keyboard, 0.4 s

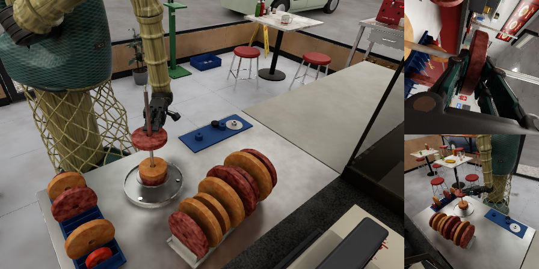R -143 525 697, -3 1 -100, 0 -100 -1, 20. Camera 744, 3 60 80, 100 -5 0

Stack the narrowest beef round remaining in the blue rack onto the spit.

> f77 s1 i7 x7
